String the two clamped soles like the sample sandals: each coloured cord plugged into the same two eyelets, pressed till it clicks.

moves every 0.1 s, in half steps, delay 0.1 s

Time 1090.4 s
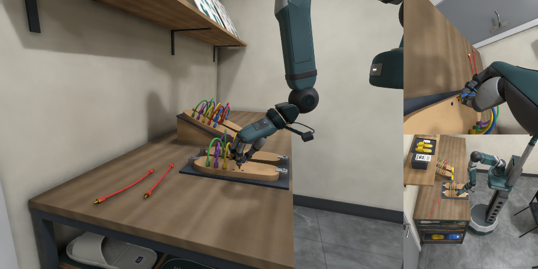C515 R528565413473590533408485464001t516538624i524555626m506554625e556431410

R503514503
R501508502
hold
hold
hold
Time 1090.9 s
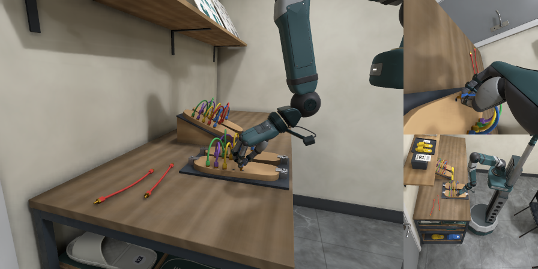C515 R529566414472590534408485464001t516538624i524555626m506554625e555435411

R500498500
R503492501
R505492502
R508496504
R505506502
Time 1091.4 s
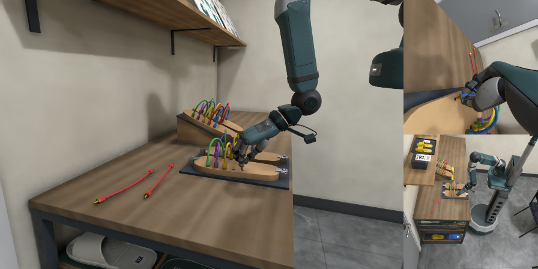C515 R529565414472590534408485464001t516538624i524555626m506554625e555433411

R503512501
R501508502500500500500
hold
R500502500
R500502500
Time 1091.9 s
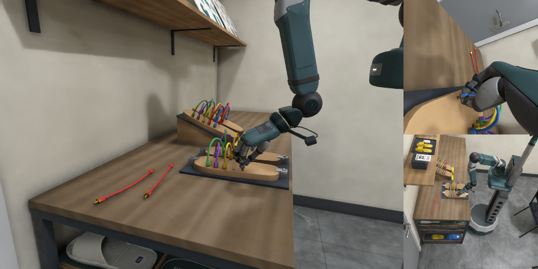C515 R530567414472590534408485464001t516538624i524555626m506554625e555435411

hold
Rt502519493i497489496m499491495
R501508502496504501500t502525489i496486494m499488493
R501512502492506503500t503526489m499487493
R502518499
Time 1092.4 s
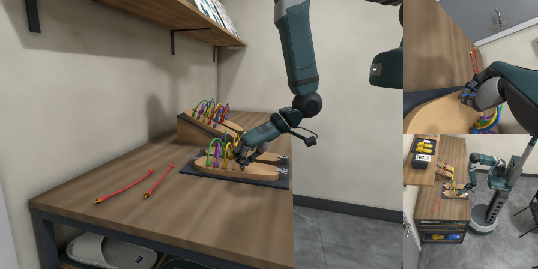C515 R530568414472590533407483467001t515538624i524555626m507553625e554436411

R504520499t503526488
R502520499500500500500
R499516503
R501518504499502498500
R503520503
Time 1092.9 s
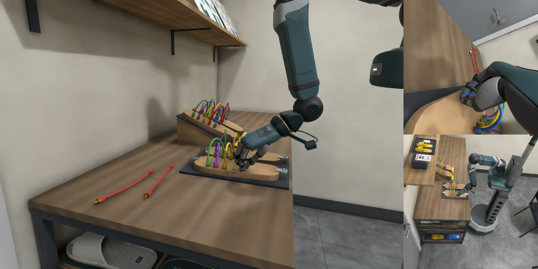C515 R530569414471590532407482468001t516538624i524555626m507553625e553439412

R503520501
R502520499
R500510500
R500502500
R500500500
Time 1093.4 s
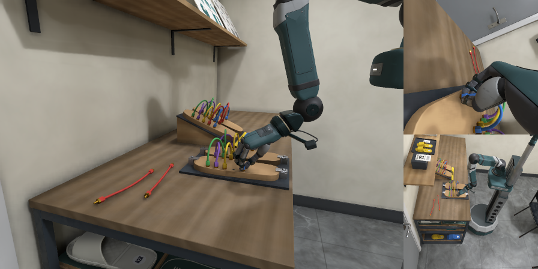C515 R530569414471590532407482468001t516538624i524555626m507553625e553439412

hold
R500502500500500500500
hold
Rt502526489i497485494
Rt501519493i498490496m498493496
Rt500504498i499500498m499502499
Rt499494500i500507499m500509500
Rt499492501i500507500m500510501
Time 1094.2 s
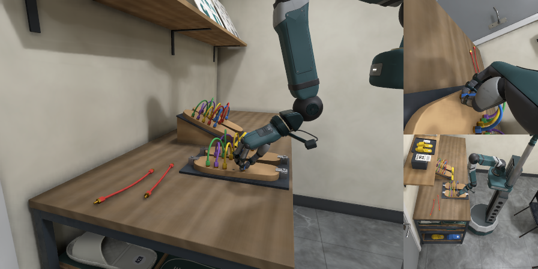C515 R530569414472590532407482468003t516538624i524557625m506554624e554438412

Rt499492501i500507500m500510501
Rt500496501i500504501
Rt500499500i500501500m500501500
R500496500i500499500m500499500
R503482497m500498500
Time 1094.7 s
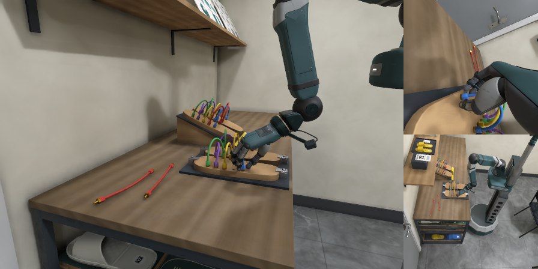C515 R530569414472590532407482468019t515530625i524564626m506564625e553438412

R506464493500498500500
R505448492495502498500
R504444492490506497500
R498444494485512495500
R495448498480516492500
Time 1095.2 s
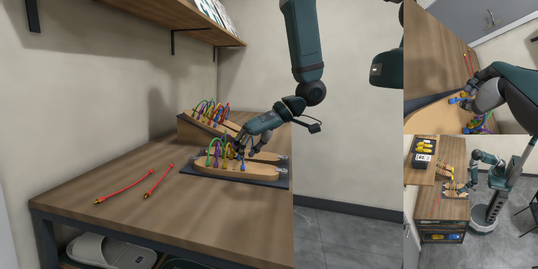C515 R531558413474592528406482471017t515531625i524563625m506563625e558427410

R493450498479518491500
R493454498480518492500
R496470500488512496500
hold
R500500500
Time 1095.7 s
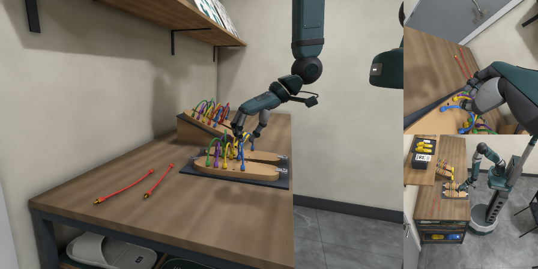C515 R530547412482597517402485486017t515531625i524563625m506563625e568412410

hold
hold
Rt500496501i500506502m500497498
Rt500483502i498520503m499486486
Rt500468501i497533501m499482468
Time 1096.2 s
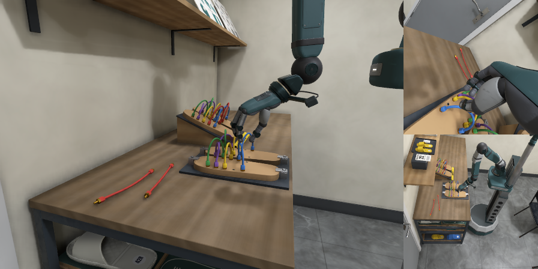C515 R530547412482597517402485486023t515526626i524570627m506558621e568412410

Rt501463498i494534497m500485458
Rt500472496i494524495m501495466
Ri494511496
Rm500500493
Rm500500497
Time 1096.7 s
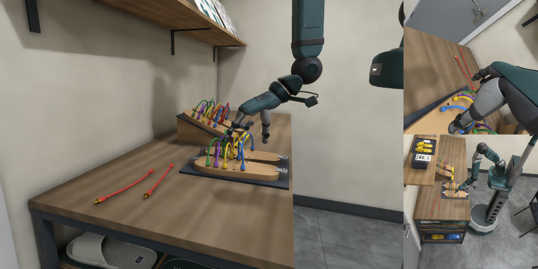C515 R530547412482597517402485486071t515488623i516605624m506544576e568412410

hold
hold
R460512489492504496500t501514502i500485502
R419524477485508495500t501517500i500481497
R402528470483510494500t500515498i500484495
R401526468483510494500t500511492i501486483
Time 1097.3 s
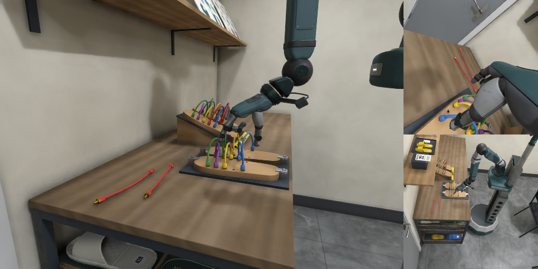C515 R519551408485598511401486491050t515501624i515588623m506544574e564416408

R403526470483510495500t500512484i501489486
R403528470483512495500t501510486i501490490
R402528470483512494500t501511490i501491497
R402528470485512493500t501511496i501494500
R403526470485512495500t501510498i501495500
